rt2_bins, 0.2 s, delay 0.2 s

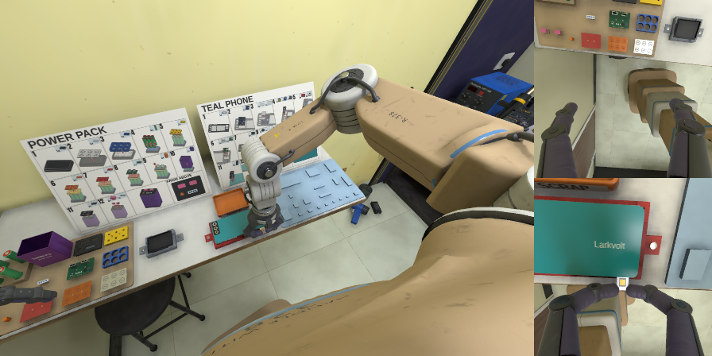R 336 -178 14, -1 0 -100, -14 -99 0, 8, tips 0 -13 129, 0 11 130. L 328 309 235, 0 0 -100, 0 -100 0, 126, tips 0 75 146, 0 -74 147. Base. Head -30 50. Camera 84 -38 619, 55 -33 -76, -51 -86 0

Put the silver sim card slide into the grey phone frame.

0 129 128 127 128 128 128 255 128 128 128 128 128 128 128 128 128 128 128 128 0 128 128 128 128 128 128 128 128 128 128 128
